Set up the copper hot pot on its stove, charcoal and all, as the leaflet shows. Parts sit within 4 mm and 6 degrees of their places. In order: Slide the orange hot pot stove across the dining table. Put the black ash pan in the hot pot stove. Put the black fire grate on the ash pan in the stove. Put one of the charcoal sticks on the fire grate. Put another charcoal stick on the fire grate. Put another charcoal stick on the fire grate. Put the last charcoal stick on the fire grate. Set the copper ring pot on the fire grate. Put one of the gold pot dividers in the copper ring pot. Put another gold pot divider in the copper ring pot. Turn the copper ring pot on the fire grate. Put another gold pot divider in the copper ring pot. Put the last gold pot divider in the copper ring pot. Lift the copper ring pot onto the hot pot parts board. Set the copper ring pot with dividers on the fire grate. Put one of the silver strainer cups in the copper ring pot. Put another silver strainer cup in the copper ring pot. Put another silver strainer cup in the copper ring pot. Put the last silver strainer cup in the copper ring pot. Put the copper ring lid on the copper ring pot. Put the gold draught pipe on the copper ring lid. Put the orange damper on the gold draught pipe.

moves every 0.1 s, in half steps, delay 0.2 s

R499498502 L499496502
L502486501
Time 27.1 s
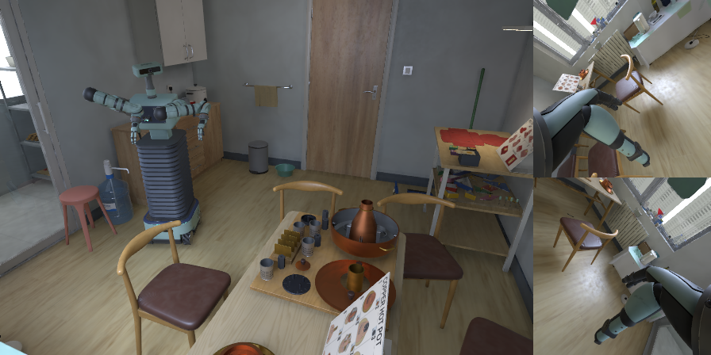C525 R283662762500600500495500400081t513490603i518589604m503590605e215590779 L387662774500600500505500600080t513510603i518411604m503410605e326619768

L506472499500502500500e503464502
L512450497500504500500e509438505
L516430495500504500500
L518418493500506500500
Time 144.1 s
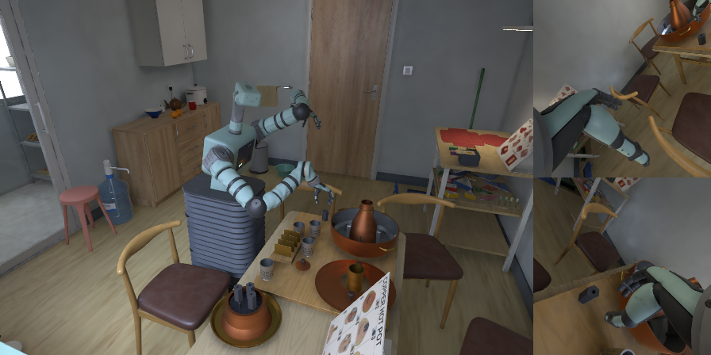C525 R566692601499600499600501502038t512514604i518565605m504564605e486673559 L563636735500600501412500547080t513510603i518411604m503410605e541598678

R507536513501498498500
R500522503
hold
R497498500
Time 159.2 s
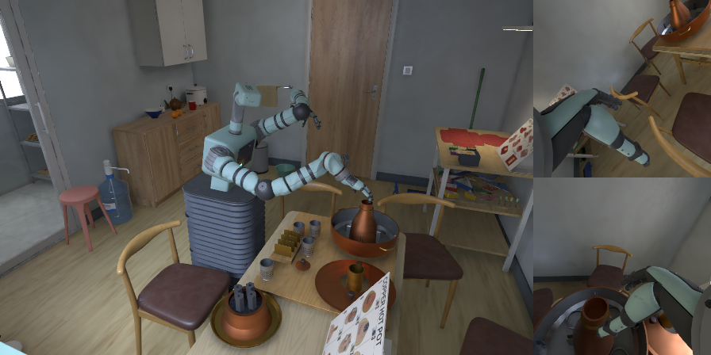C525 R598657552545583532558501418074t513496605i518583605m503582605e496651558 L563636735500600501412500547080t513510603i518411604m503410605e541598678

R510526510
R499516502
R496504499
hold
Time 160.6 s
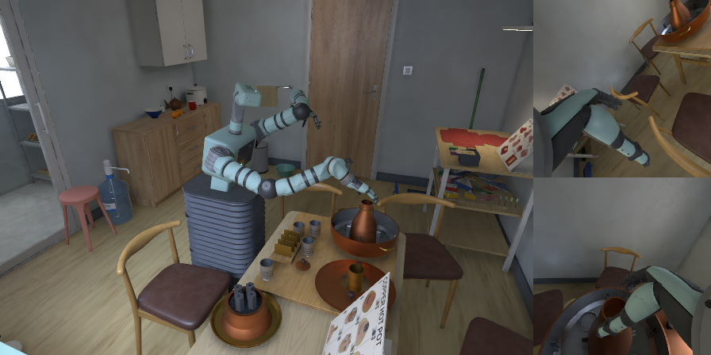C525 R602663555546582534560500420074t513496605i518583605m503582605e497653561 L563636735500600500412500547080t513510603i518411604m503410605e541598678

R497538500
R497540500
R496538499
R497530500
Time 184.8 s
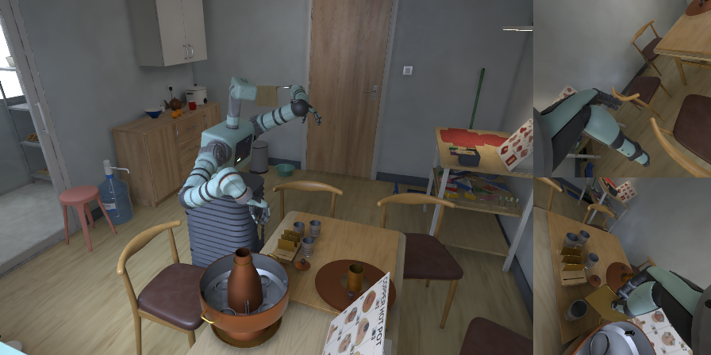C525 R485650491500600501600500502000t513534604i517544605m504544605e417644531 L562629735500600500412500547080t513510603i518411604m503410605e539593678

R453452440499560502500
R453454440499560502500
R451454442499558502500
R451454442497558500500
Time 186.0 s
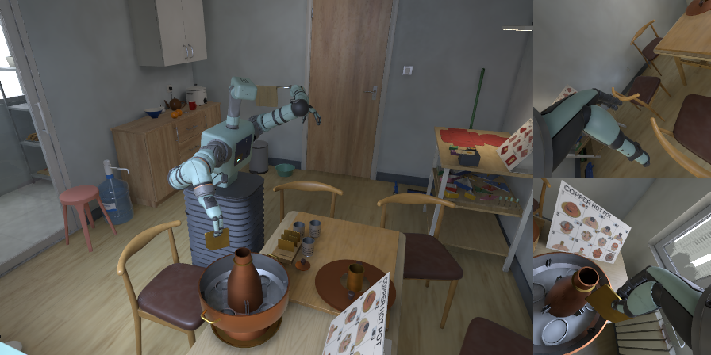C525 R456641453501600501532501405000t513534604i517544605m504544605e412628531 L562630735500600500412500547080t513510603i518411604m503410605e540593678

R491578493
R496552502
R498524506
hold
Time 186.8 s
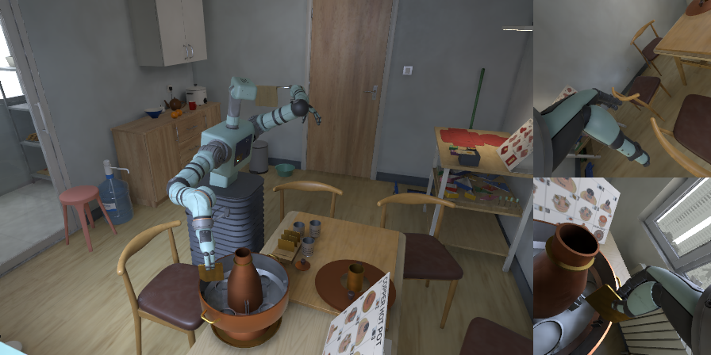C525 R453662448500600500517500401000t513534604i517544605m504544605e410637532 L562629735500600500412500547080t513510603i518411604m503410605e540593678

R501510506490494500500
R501520506493494499500
R499530504496498499500
R498536503
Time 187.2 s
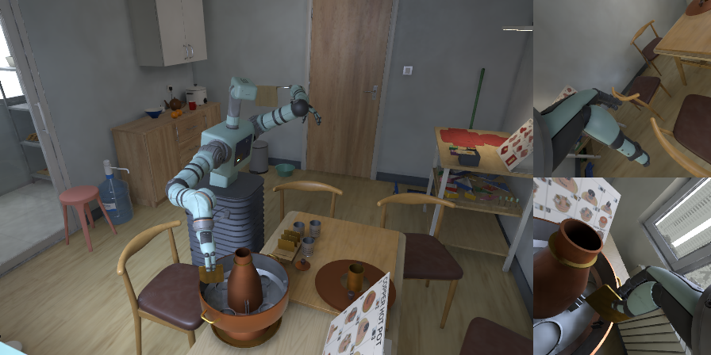C525 R453666448500600495520495402000t513534604i518544605m504544605e407640533 L562629735500600500412500547080t513510603i518411604m503410605e540593678

R499540504
R499540504
R499538504
R498536503
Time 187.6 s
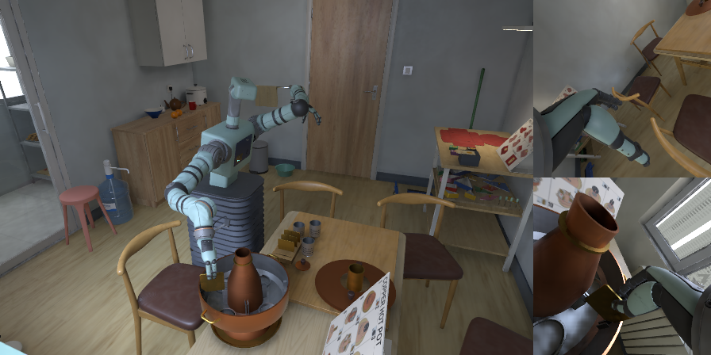C525 R453674448500600494520494402000t513534604i518544605m504544605e406645534 L562629734500600500412500547080t513510603i518411604m503410605e540593678

R498536503
R498528503
R500518503
R500508503
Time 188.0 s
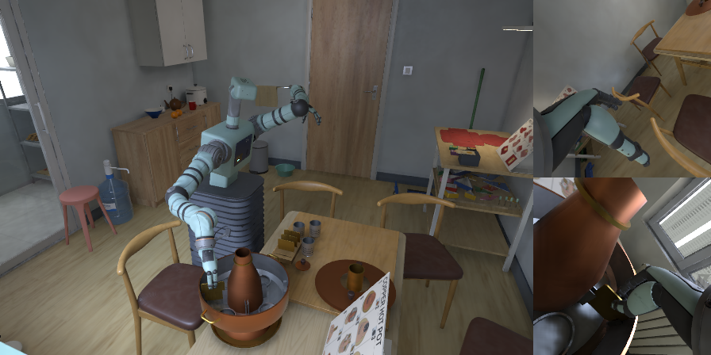C525 R453684448500600494520494402000t513534604i518544605m504544605e406650535 L562629735500600500412500547080t513510603i518411604m503410605e540593678

hold
hold
hold
Rt501510497i500494498m500496498
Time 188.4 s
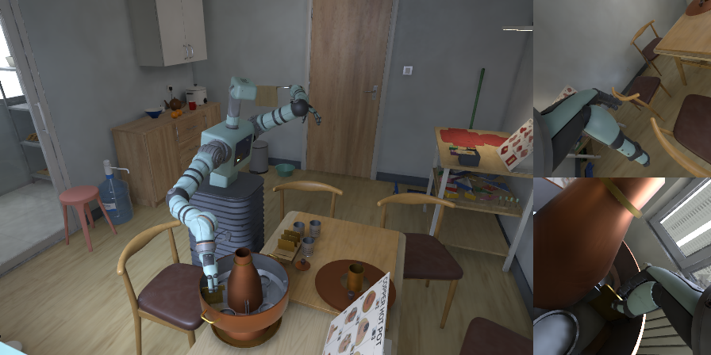C525 R453685448501600494520494402000t513534604i518544605m504544605e407650535 L562630735500600500412500547080t513510603i518411604m503410605e540593678

Rt500503499i500498499m500499499
Rt500499500i500501500m500501500
Rt500499500m500501500
Rt500498500i500502500m500502500
Rt500498500i500503500m500503500
Rt500494500i500506500m500507500
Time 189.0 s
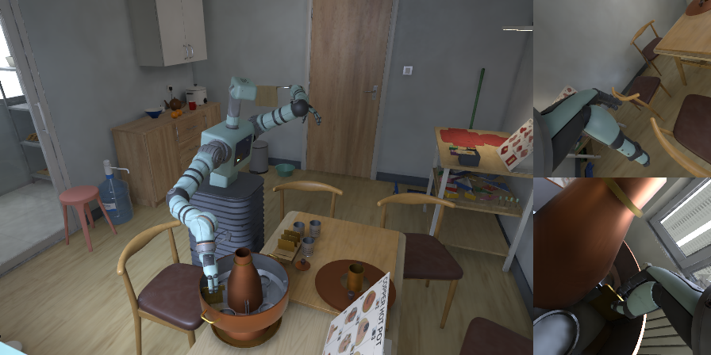C525 R453686448501600494520494402003t512531604i518546605m504546605e407650535 L562629734500600500412500547080t513510603i518411604m503410605e540593678

Ri500507500m500507500
hold
hold
hold
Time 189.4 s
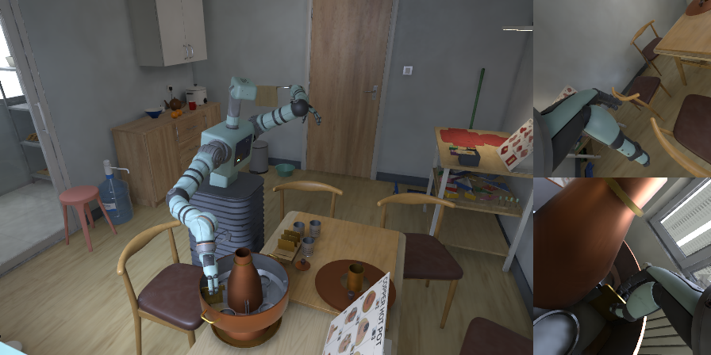C525 R453686448501600494520494402015t512526604i518553605m504553605e407650535 L562629735500600500412500547080t513510603i518411604m503410605e540593678

hold
R498492503
R498474503
R499454504
R499448504
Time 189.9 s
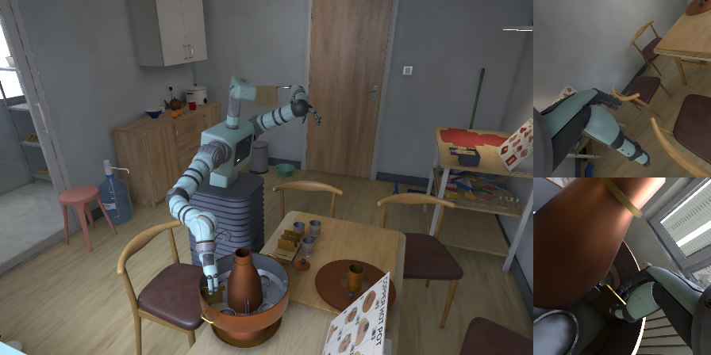C525 R453684448501600494520494402016t512526604i518554605m504554605e406649535 L562629734500600500412500547080t513510603i518411604m503410605e540593678

R499452502
R499470502
hold
hold
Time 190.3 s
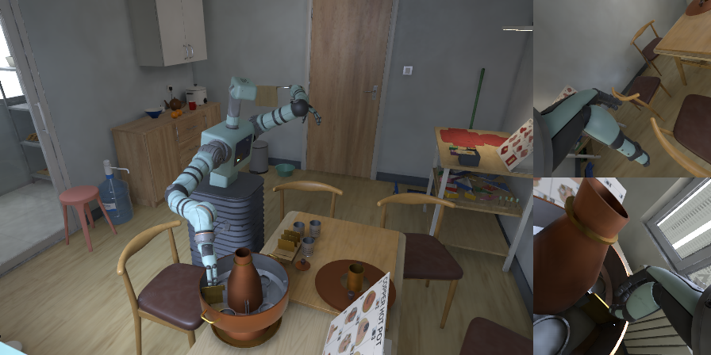C525 R453675448501600494520494402016t512526604i518554605m504554605e406645534 L562630735500600500412500547080t513510603i518411604m503410605e540593678

hold
Re514524501
Re533554503
R500496503e552568505
Re565566505
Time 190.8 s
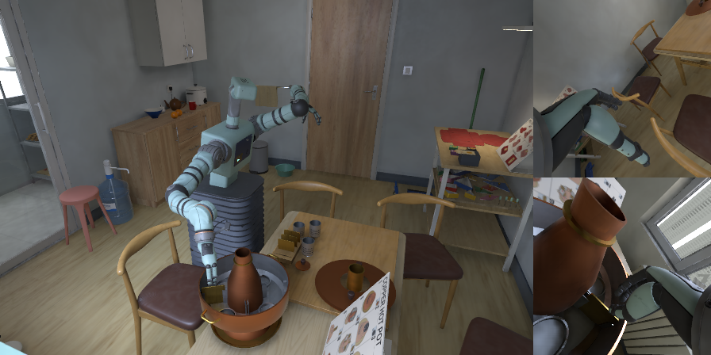C525 R453675448501600494520494402016t512526604i518554605m504554605e409651534 L562629735500600500412500547080t513510603i518411604m503410605e540593678

Re574556506
Re581546507
Re571530507
R499498504
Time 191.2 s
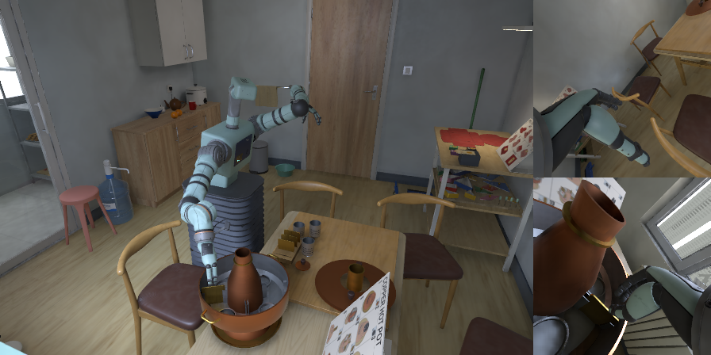C525 R453675448501600494520494402016t512526604i518554605m504554605e424663536 L563629734500600500412500547080t513510603i518411604m503410605e540593678

hold
R498496503
hold
hold
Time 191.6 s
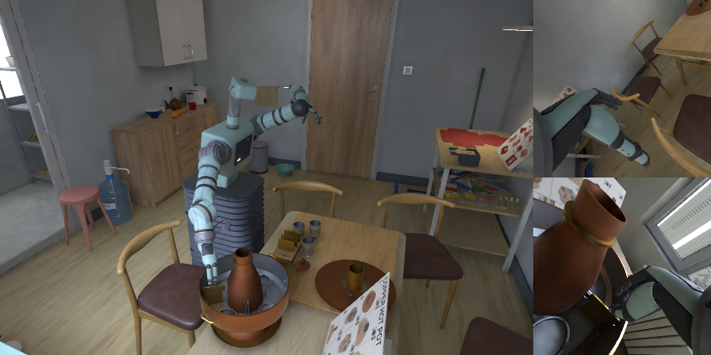C525 R453675448501600494520494402016t512526604i518554605m504554605e429665536 L562629735500600500412500547080t513510603i518411604m503410605e539593678

hold
hold
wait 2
R498478506
R496460515
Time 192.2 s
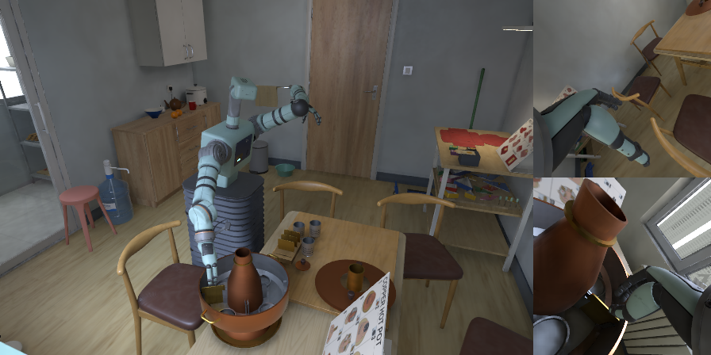C525 R453674448501600494520494402016t512526604i518554605m504554605e429665536 L562629735500600500412500547080t513510603i518411604m503410605e540593678

R496462538500502500500
R495474562502506501500
R497488586502512501500e523556533
R500500604503514500500
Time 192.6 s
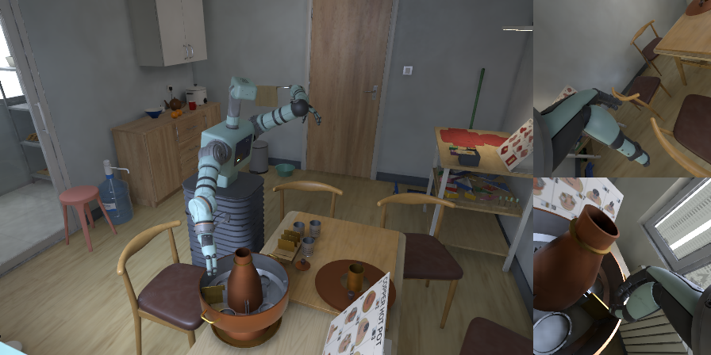C525 R452668456500600494518494402016t512525604i518554605m504554605e429668538 L562629735500600500412500547080t513510603i518411604m503410605e540593678

R514508609504516501500
R528510608504518501500
R544510603504518501500
R556510597504518501500
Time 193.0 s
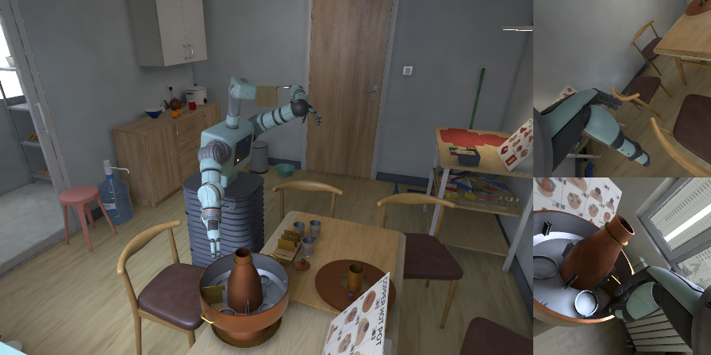C525 R456670481500600494505494400016t512525604i518554605m504554605e439683549 L562629735500600500412500547080t513510603i518411604m503410605e540593678

R568510588504518501500
R577510583504518501500
R582512577504518501500
R587514570506518499500e582504571
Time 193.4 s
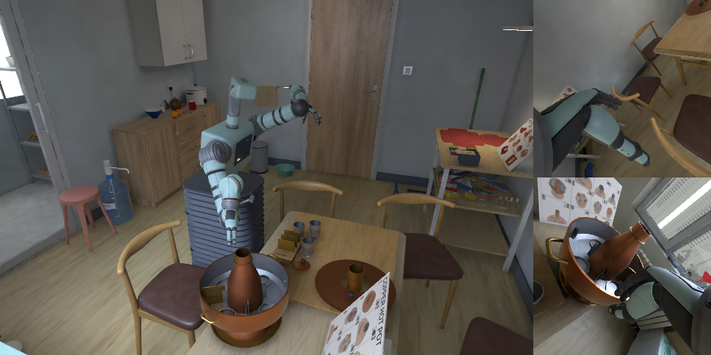C525 R472673500499600496491496401016t512525604i518554605m504554605e457689563 L563630735500600500412500547080t513510603i518411604m503410605e539593678

R590520567506516499500e572502571
R589524564503516500500
R588526563502516501500
R585528563503516500500
